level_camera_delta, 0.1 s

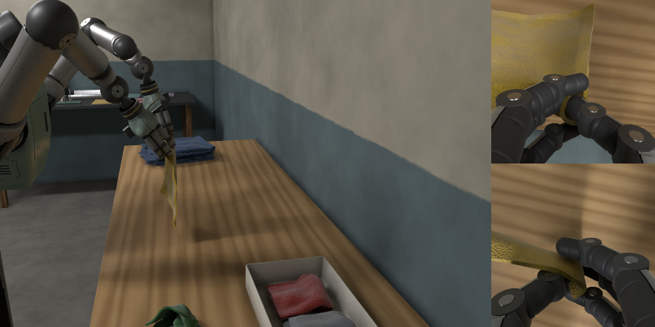R -238 358 1318, 51 81 27, 46 0 -89, 0, tips 0 -6 145, 23 -4 143, 0 12 148, -23 -3 143. L -277 358 1540, 27 96 5, -22 1 97, 0, tips 0 3 145, 23 3 144, 0 -14 148, -23 3 144. Base. Camera 674, 0 29 96, 100 0 0

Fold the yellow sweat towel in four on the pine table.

R499513499500501502500t500514492i500499500m500486495r500499499 L498513500500500502500t500486492i500500500m500515494r500501499
